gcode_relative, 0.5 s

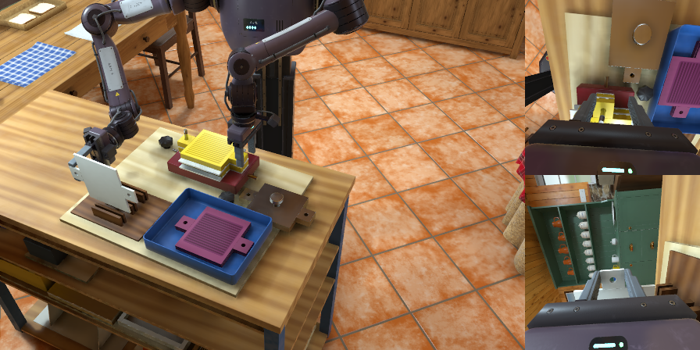R 608 -466 148, 93 -35 -5, -5 2 -100, 43. L 481 -22 129, 0 0 -100, 94 -35 0, 58. Base. Camera 1584 166 1052, -74 -10 -67, -11 99 -2

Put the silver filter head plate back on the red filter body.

T1 G91 G1 X-52.4 Y46.7 Z21.1 A7.0 B17.3 C1.3 S32.1
T2 G91 G1 X67.7 Y72.2 Z-12.7
